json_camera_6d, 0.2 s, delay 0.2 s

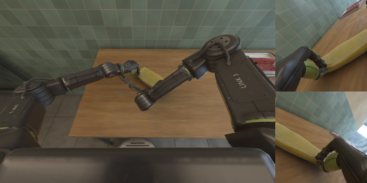R 133 -10 602, 26 20 94, 64 -77 -1, 0, tips 11 35 125, 24 48 125, 6 52 126, -10 43 56, -22 42 51. L -2 -122 675, 33 28 90, -65 76 0, 0, tips 17 -37 125, 24 -51 126, 7 -52 125, -10 -43 56, -22 -42 51. Base. Head 0 57. Camera 546, 0 -54 -84
{"right": {"position": [0.133, -0.010, 0.602], "rotation": [-0.725, -0.605, 0.329, 0.637, -0.771, -0.010], "gripper": 0.000, "thumb": [0.011, 0.035, 0.125], "index": [0.024, 0.048, 0.125], "middle": [0.006, 0.052, 0.126], "ring": [-0.010, 0.043, 0.056], "little": [-0.022, 0.042, 0.051]}, "left": {"position": [-0.002, -0.122, 0.675], "rotation": [0.686, 0.588, -0.428, -0.651, 0.759, 0.000], "gripper": 0.000, "thumb": [0.017, -0.037, 0.125], "index": [0.024, -0.051, 0.126], "middle": [0.007, -0.052, 0.125], "ring": [-0.010, -0.043, 0.056], "little": [-0.022, -0.042, 0.051]}, "base": [0.000, 0.000, 0.000], "head": [-0.002, 0.999]}

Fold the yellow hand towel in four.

{"right": {"position": [0.129, -0.002, 0.606], "rotation": [-0.726, -0.606, 0.325, 0.631, -0.775, -0.034], "gripper": 0.000, "thumb": [0.016, 0.056, 0.117], "index": [0.021, 0.039, 0.121], "middle": [0.005, 0.041, 0.120], "ring": [-0.011, 0.042, 0.056], "little": [-0.022, 0.042, 0.051]}, "left": {"position": [-0.007, -0.113, 0.679], "rotation": [0.685, 0.591, -0.425, -0.644, 0.765, 0.024], "gripper": 0.000, "thumb": [0.017, -0.057, 0.117], "index": [0.021, -0.041, 0.122], "middle": [0.006, -0.043, 0.121], "ring": [-0.010, -0.043, 0.056], "little": [-0.021, -0.042, 0.051]}, "base": [0.000, 0.000, 0.000], "head": [-0.002, 0.999]}
